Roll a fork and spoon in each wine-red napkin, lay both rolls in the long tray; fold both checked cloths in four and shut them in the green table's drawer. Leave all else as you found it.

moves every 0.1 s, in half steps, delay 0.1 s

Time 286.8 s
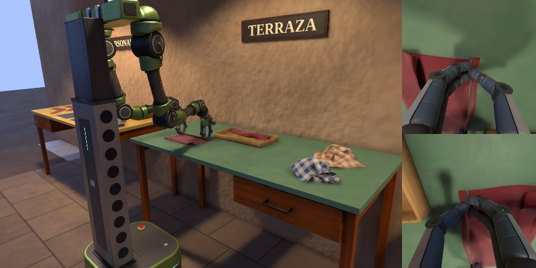C515 R510633715500600501431501427000t500490646i512506647m488504647e457579626 L466633757500600500569499573000t500510646i512495647m488495648e383580695

Rt500504498i500497498m500496498 Lt500479490i500513493m500515493
Rt500511495i500493496m500490496 Lt500478488i500516492m500517491
Rt500518491i500488493m500485493
R499502496t500519490i500487493m500484492 L497500497
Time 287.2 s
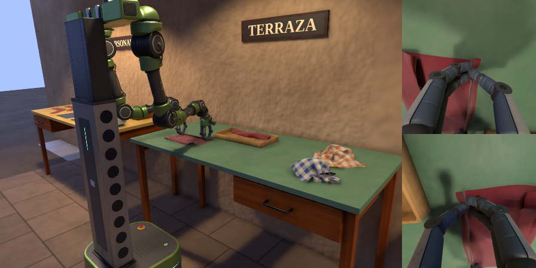C515 R510634715500600501431500427000t500490645i512504646m488504647e457579627 L466633757500600500569499573000t500508646i512495647m488496647e383580695

R497498494 L497496497
R496490493m500485493 L494488497
R494478492 L493476496
R493466490500500500500 L490466493
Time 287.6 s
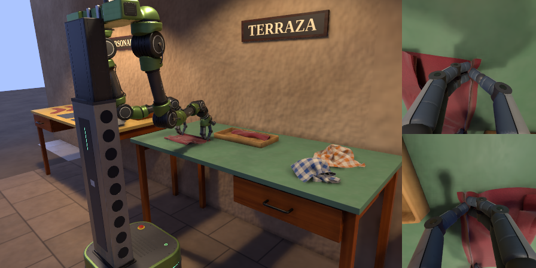C515 R510634715500600500431500427000t500492644i512503646m488503646e456579626 L466633757500600500569500573000t500508645i512495647m488496647e383580695

R490456487 L489456489
R487454482 L486454486
R484452479 L483452483500498500500
R481454476 L480454480
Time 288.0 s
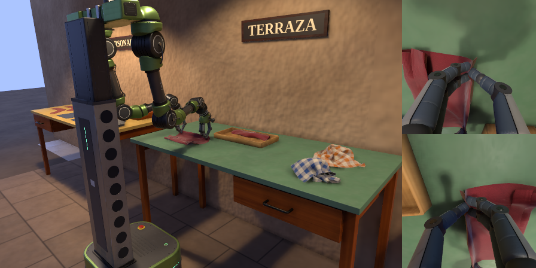C515 R509628714500600501431500427000t500492644i512503646m488503646e455579625 L465627755500600500569500573000t500507645i512495647m488496647e381580694

R480454475501502499500 L476456476
R477458472 L473458473503498500500
R473462468501502499500 L471462472504498499500
R470466468503502497500 L469466469
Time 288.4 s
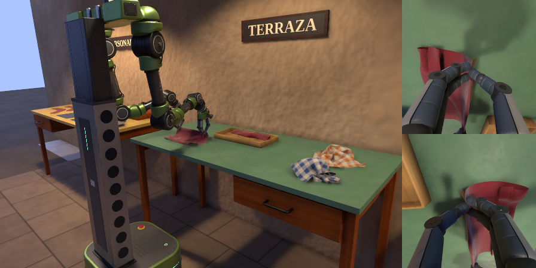C515 R506621710500600501431501428000t500492644i512503646m488503646e453580621 L462620752501600500568499573000t500507645i512495647m488496647e379581692

R469470464 L467468468503498497500
R467474462504502496500 L464474465503498497500
R466480461 L463478464504498496500
R464484459503502494500 L461484462
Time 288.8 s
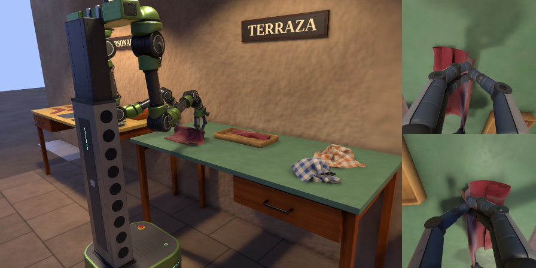C515 R501616705502600503430503428000t500492644i512503646m488503646e450581616 L457615747502600502567497574000t500507645i512495647m488496647e373581688

R464488459 L460488461506500497500
R464494457503502497500 L461494462
R464500459503502497500 L463500461504500496500
R464506459504502496500 L461506462504498496500
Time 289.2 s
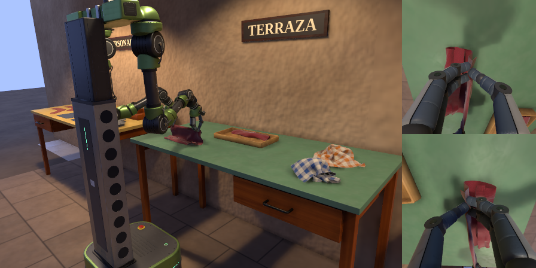C515 R495614699504600505430506429000t500492644i512503646m488503646e446581608 L452613741504600505567494574000t500507645i512495647m488496647e365581684

R464512459 L461512462
R466516458504502496500 L461516462504498499500
R466520461 L464520465504498499500
R469526464504502496500 L466526466504498496500
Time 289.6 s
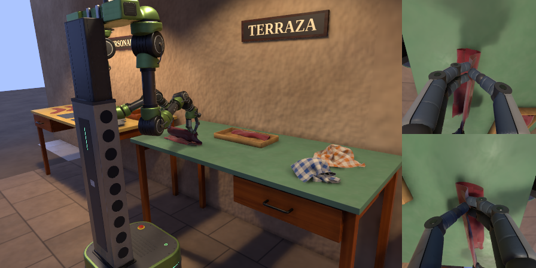C515 R490615693506600507429509430000t500492644i512503646m488503646e443581599 L446615735506600507566491574000t500507645i512495647m488496647e356580679

R471530466 L469530469504498496500
R473536468503500494500 L470534471
R474538469 L471538472504498499500
R477542472503502497500 L474542475504498499500
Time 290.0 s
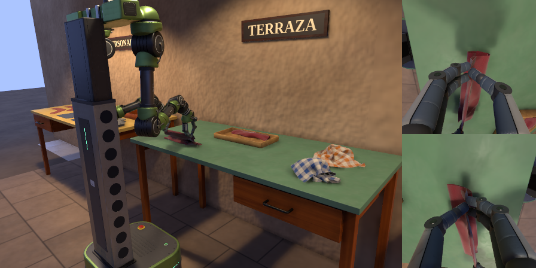C515 R485620688508599509429512430000t500492644i512503646m488503646e440580590 L441620730508599509565488575000t500507645i512495647m488496647e348579676

R480544475 L474544478
R481544476501502499500 L477542480
R483540480 L480538483501500499500
R487534485 L484532487
